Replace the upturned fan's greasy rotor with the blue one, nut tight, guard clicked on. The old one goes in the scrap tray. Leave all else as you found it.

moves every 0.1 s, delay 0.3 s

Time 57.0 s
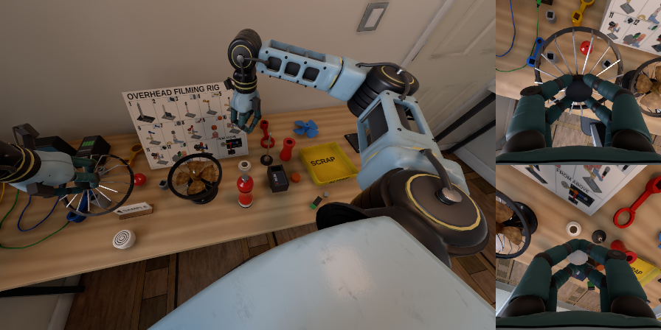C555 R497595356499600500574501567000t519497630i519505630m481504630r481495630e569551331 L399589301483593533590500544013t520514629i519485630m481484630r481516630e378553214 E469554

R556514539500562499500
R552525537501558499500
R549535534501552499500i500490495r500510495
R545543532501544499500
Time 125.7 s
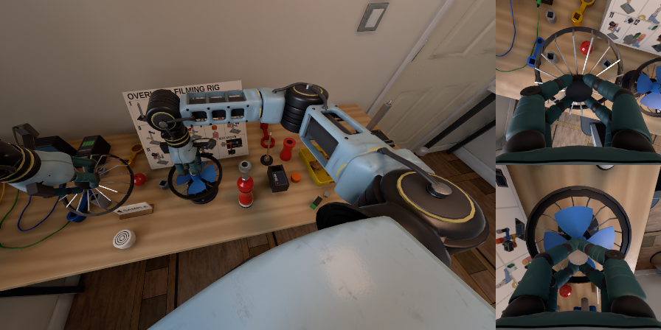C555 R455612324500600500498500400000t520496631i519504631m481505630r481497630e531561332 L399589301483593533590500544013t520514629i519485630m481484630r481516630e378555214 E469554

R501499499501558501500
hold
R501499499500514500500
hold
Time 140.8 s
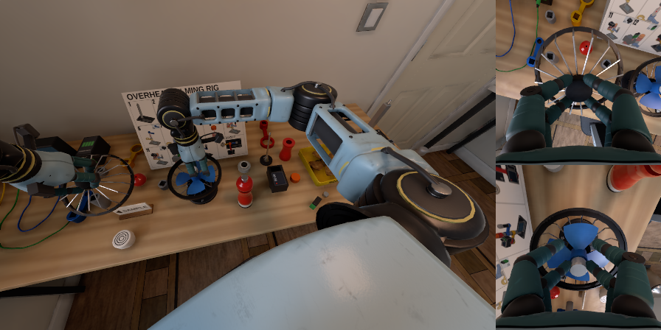C555 R460612326501600500529500404038t519473631i519527631m481518631r481482631e535560333 L399589301483593533590500544013t520514629i519485630m481484630r481516630e377555214 E469554

R496499493500532501500
R498499495500526500500
hold
R499499498
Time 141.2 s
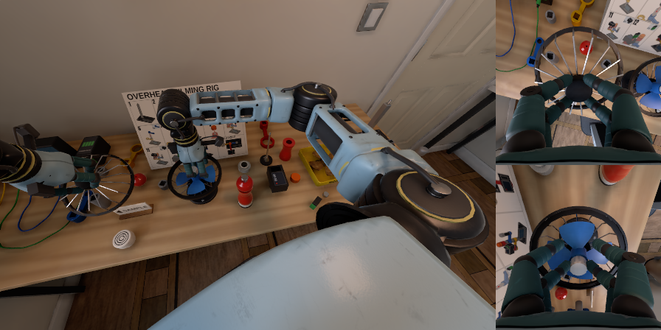C555 R460612325500600500517500401038t519473631i519527631m481519631r481482631e535561333 L399589301483593533590500544013t520514629i519485630m481484630r481516630e377555214 E469554

hold
hold
hold
R500499498500509500500
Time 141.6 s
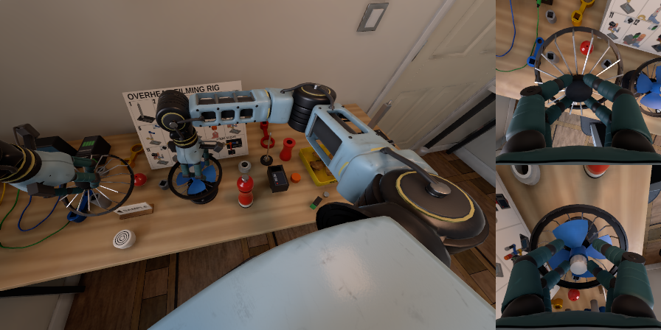C555 R460612324500600500495500400038t519473631i519527631m481519631r481481631e535561333 L399589301483593533590500544013t520514629i519485630m481484630r481516630e378555214 E469554

R499499497500517500500
R499499495500526501500
R498499495500531501500
R497499496500526501500
hold
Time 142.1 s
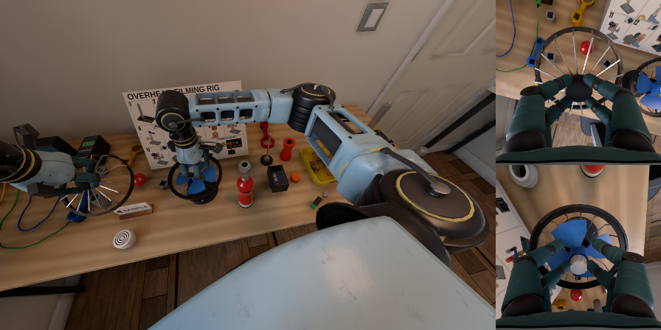C555 R460612324501600500489500401038t519473631i519527631m481519631r481481631e535561333 L399589301483593533590500544013t520514629i519485630m481484630r481516630e378555214 E469554

hold
hold
hold
hold
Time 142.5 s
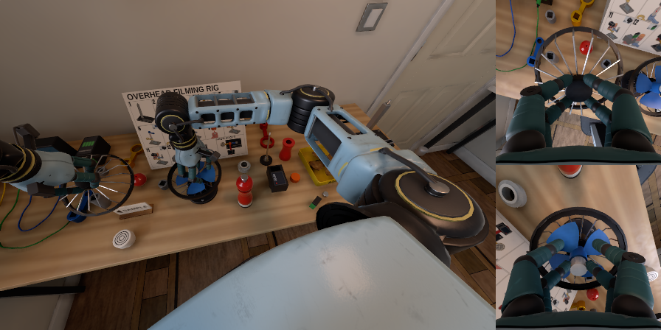C555 R459612323500600500463500407038t519473631i519527631m481518631r481482631e534562333 L399589301483593533590500544013t520514629i519485630m481484630r481516630e377555214 E469554

R497499502501502500500m500482493r500516494
Rm500494498r500506498
Rt500499500i500501500m500501500r500499500
R496498501t500496500i500504500m500503500r500497500 L501500500
R498490501t500495500i500505500m500503500r500495500 L510498504498502500500
R500480499t500498500i500502500 L522496508496505499500
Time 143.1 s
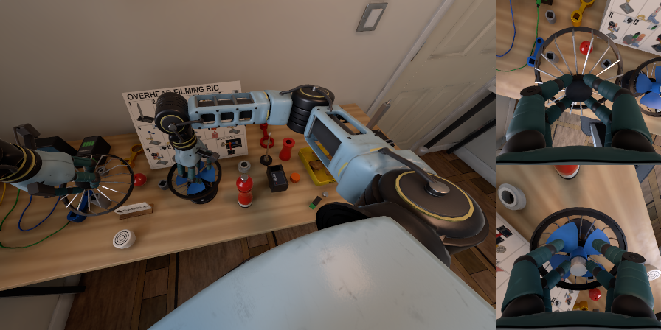C555 R460612323501600500461500408038t519473631i519527631m481518631r481482631e534562334 L399589301483593533590500544013t520514629i519485630m481484630r481516630e377555215 E469554

R502469499501503502500 L538494514494508499500
R504462499502505503500m500507500r500494500 L549493519493511499500
R509454502505505505500r500494500 L557493524491513498500
R517449506507504506500 L560492526490514498500
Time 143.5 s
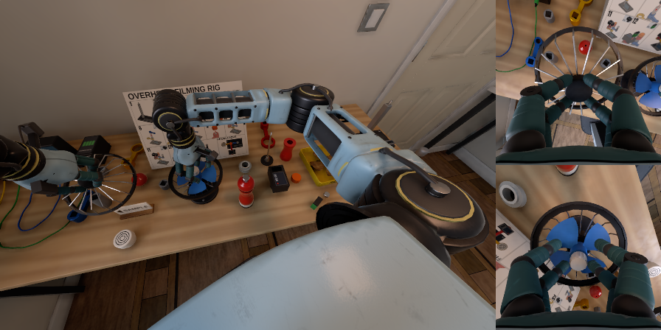C555 R459610323501600500460500408046t519469631i519531631m481523631r481477631e535561333 L402589302484593532591501542013t520514629i519485630m481484630r481516630e379555217 E469554

R533456514508501506500m500503500r500497500 L562492527490514498500
R548467521509498506500 L564492526490515498500
R559478526510495505500 L565492526490515498500
R564484528511493504500 L565492526490515498500
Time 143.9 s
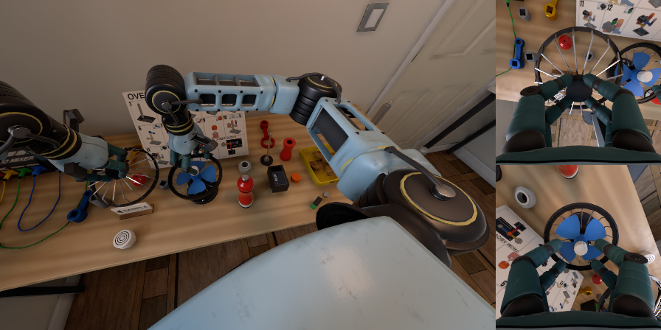C555 R461596323496600505455502410045t519469631i519530631m481529631r481472631e537556334 L417587309490596525595502530013t520514629i519485630m481484630r481516630e384553232 E469554

R566488529511492502500 L564494526490515498500
R566489529511491500500 L560498525490515498500e549483541
R566489529511493499500 L546513519490514497500e540490530
R565489529511494499500 L529527512491513498500
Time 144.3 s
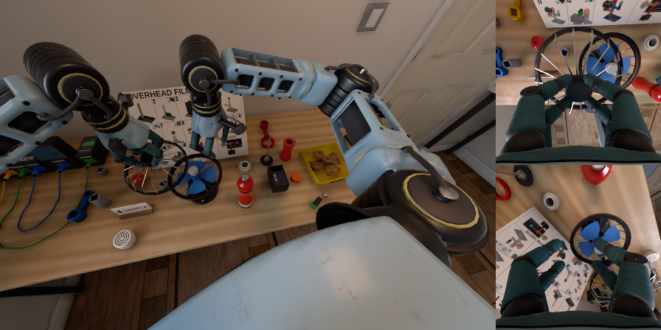C555 R476587331489598515458509409045t519469631i519530631m481530631r481470631e556553334 L437585317495599514599503514013t520514629i519485630m481484630r481516630e395550250 E469554

R563488528511498499500 L513536505494510498500
R559489526510501499500 L504538501
R551490522508505500500 L500535499499503499500
R542492517506508501500 L499530498
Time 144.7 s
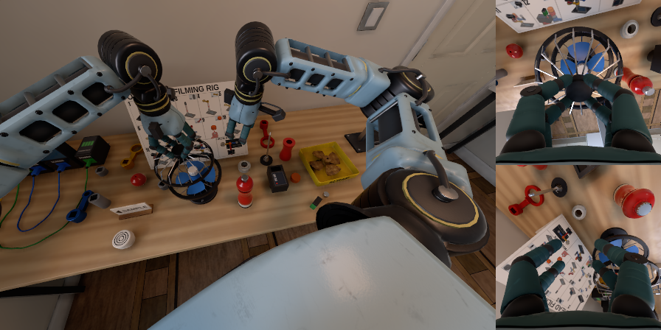C555 R497583341486596525466519408045t519469631i519530631m481530631r481470631e577551327 L453587324499600503600502498013t520514629i519485630m481484630r481516630e408547262 E469554

R527494511504507502500 L499520498
R514497505502505501500 L499511498
Lt498483492i500527485m500528485r500472485
Lt498485494i500524488m500525488r500475488
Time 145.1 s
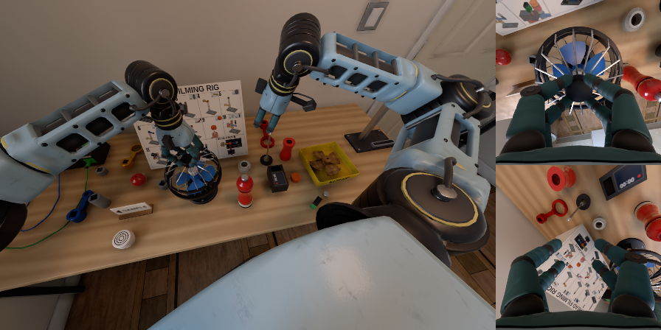C555 R512581348486593534464527411045t519469631i519530631m481530631r481470631e593550316 L454598324500600500600500493013t520514629i519485630m481484630r481516630e410552263 E469554

R500499499 Lm500525487
hold
hold
hold
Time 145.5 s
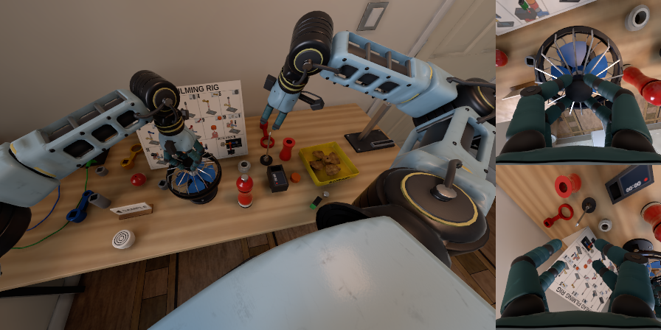C555 R517580351487592537459529413045t519469631i519530631m481530631r481470631e596550313 L454602324500600500600500492014t520514629i519485630m481484630r481517630e409553263 E469554

R499499498
R498499497 L499499498
hold
R498499498 L499499498
L499499498
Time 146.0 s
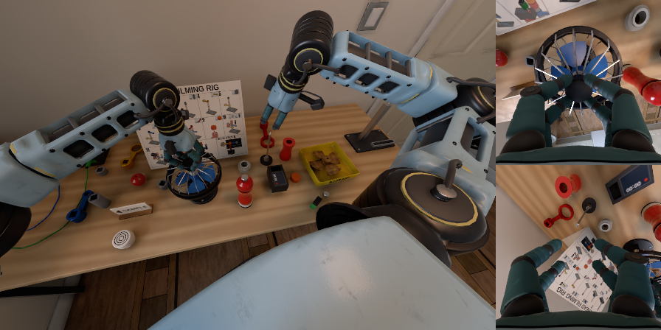C555 R518580351487592537459529414045t519469631i519530631m481530631r481470631e596550313 L454602324500600500600500492014t520515630i519485630m481484630r481517630e409553263 E469554

hold
hold
L500501498
L500504498
L500506498
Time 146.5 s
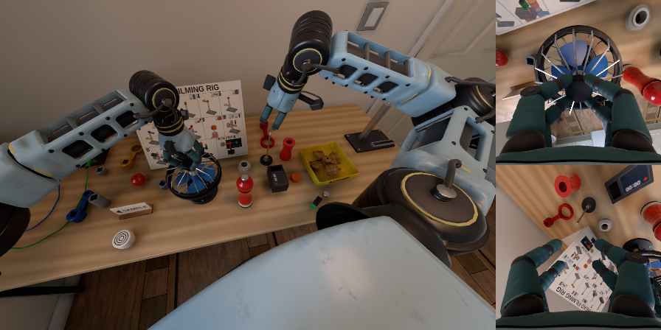C555 R517580351487592537459529414045t519469631i519530631m481530631r481470631e596550314 L454602324500600500600500492014t520515630i519485630m481484630r481517630e409553262 E469554

L499507499
L499507499
L500506499
L500506498t499483492i500526486m500527485r500473486
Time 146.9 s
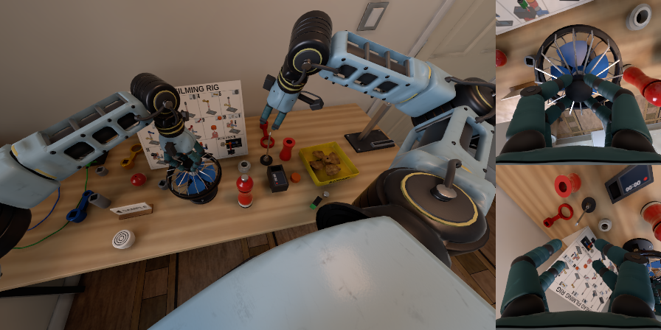C555 R517580351487592537459529413045t519469631i519530631m481530631r481470631e596550314 L454603324500600500600500492014t520515630i519485630m481484630r481517630e409554262 E469554

L499507498t498481491i500530484m500530483r500470484
L499509498t498479489i500533480m500533480r500467480
L499510498t498478489i500534479m500535479r500465479
hold
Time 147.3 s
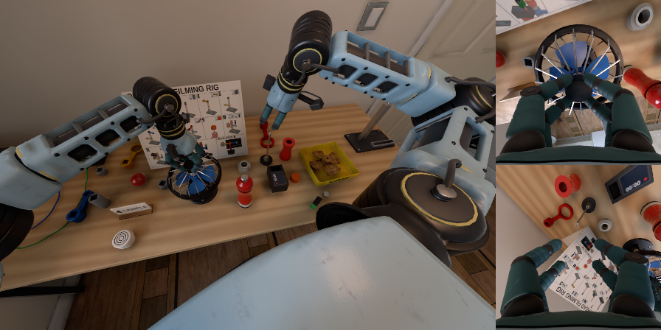C555 R517580351487592537459529414045t519469631i519530631m481530631r481470631e595550314 L454605324500600500600500492014t520514630i519485630m481484630r481517630e409554262 E469554

L499510499
hold
hold
L499506498
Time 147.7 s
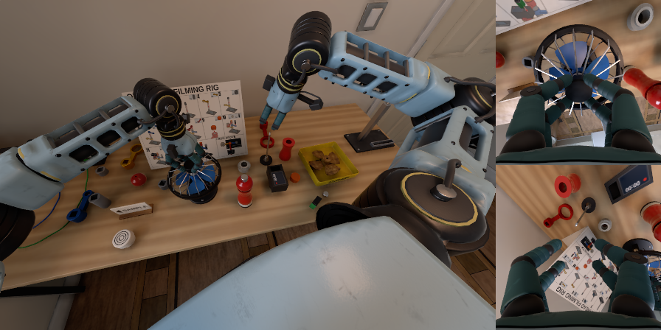C555 R517580351487592537459529414045t519469631i519530631m481530631r481470631e595550314 L454605325500600500600500492013t520514629i519485630m481484630r481516630e408555263 E469554

L499503498
L499500498
L499497498
hold
L499497498
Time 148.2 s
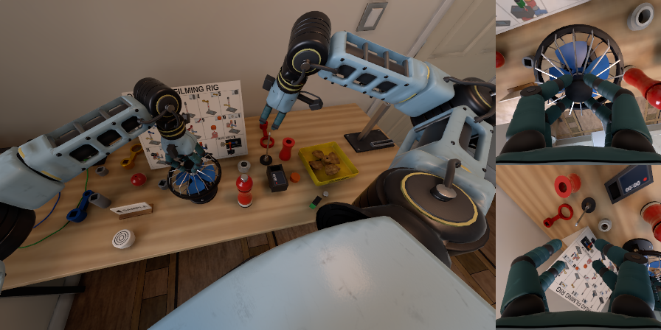C555 R517580351487592537459529413045t519469631i519530631m481530631r481470631e595550315 L454605325500600500600500492013t520514629i519485630m481484630r481516630e409555263 E469554

hold
hold
L500499498
hold
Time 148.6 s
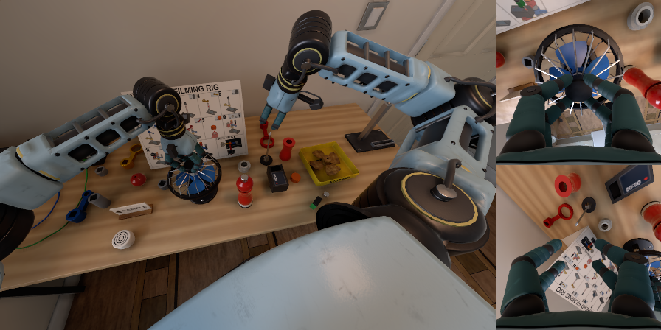C555 R517580350487592537459529413045t519469631i519530631m481530631r481470631e595550314 L454605324500600500600500492013t520514629i519485630m481484630r481516630e409554262 E469554

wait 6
L499498498t499479489i500533480m500533479r500467480
Lt499491496i500519491m500520490r500480491
L499497498t499514501i500492500m500493500r500507500
Lt499528502i500474501m500474501r500525501
Lt499530502i500470501m500471501r500527501
L499498499t499519500m500476500r500523500
L499492499t499506499i500490499m500490499r500510499
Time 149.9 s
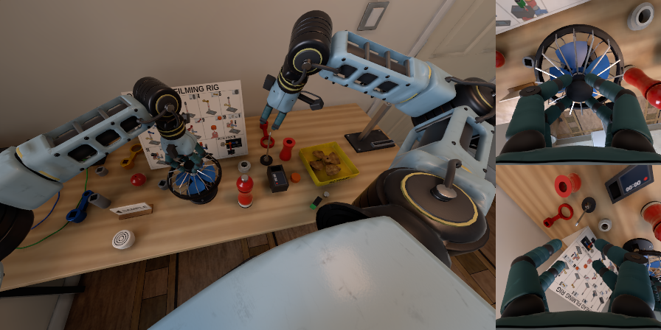C555 R517580350487592537459529413045t519469631i519530631m481530631r481470631e596550314 L454605324500600500600500492022t520520630i519482630m481482630r481520630e409554262 E469554

L499483499t499500500i500498500r500502500
L500474498502499500500
L499467497505497500500
L495460492509494500500
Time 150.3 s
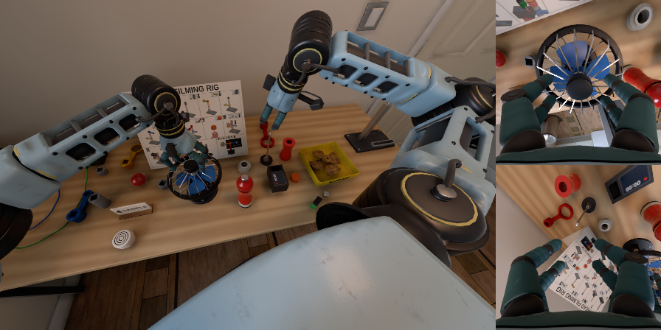C555 R517580351487592537459529413045t519469631i519530631m481530631r481470631e596550314 L454604324500600500600500492072t519544631i519456631m481457631r481544631e409554262 E469554

L488455486512492501500
L477459475514491501500
L466467465515490501500
L459475457515490501500
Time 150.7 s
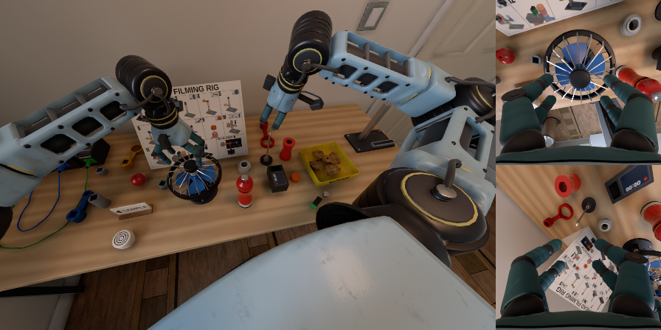C555 R517580351487592537459529413045t519469631i519530631m481530631r481470631e595550314 L453593323500600506600501496070t519543631i519457631m481457631r481543631e407550261 E469554

L456479454515490501500
L457481454514490501500
L460483458512491501500
L466486464510492501500
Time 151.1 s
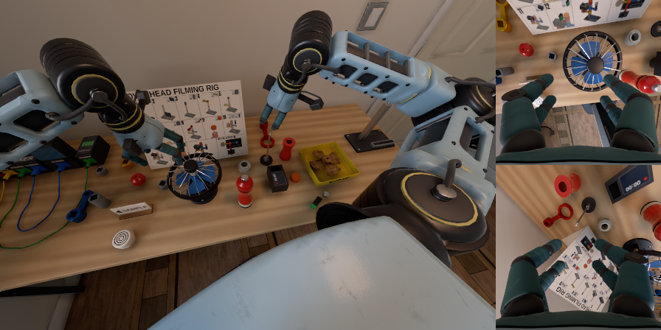C555 R517580351487592537459529413045t519469631i519530631m481530631r481470631e596550314 L445583315497598520600502506070t519543631i519457631m481457631r481543631e395546250 E469554

L474489472508494500500
L483494481
R500500499 L491497490502498500500
hold
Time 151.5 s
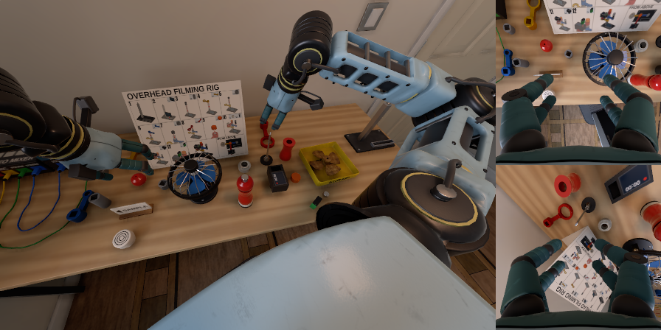C555 R517580351487592537459529413045t519469631i519530631m481530631r481470631e596550314 L432577303494594535599501516070t519543631i519457631m481457631r481543631e383546232 E469554

hold
hold
hold
hold
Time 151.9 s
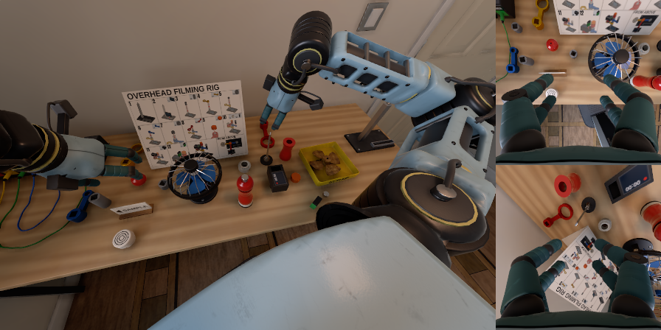C555 R517580351487592537459529413045t519469631i519530631m481530631r481470631e596550314 L428575299493592538598500519070t519543631i519457631m481457631r481543631e381546225 E469554

hold
hold
hold
hold
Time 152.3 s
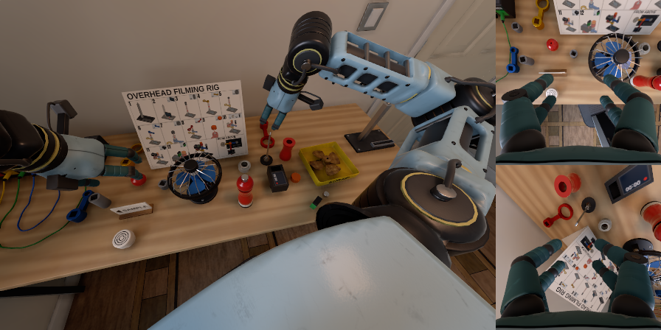C555 R517580351487592537459529413045t519469631i519530631m481530631r481470631e596550314 L428575299493592538598500519070t519543631i519457631m481457631r481543631e381546225 E469554

hold
hold
hold
hold
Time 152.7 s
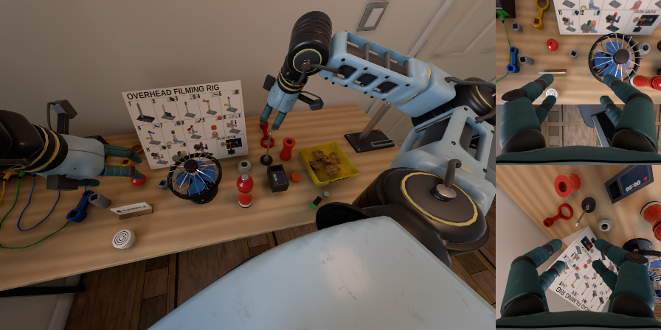C555 R517580351487592537459529413045t519469631i519530631m481530631r481470631e596550314 L428575299493592538598500519070t519543631i519457631m481457631r481543631e381546225 E469554

done
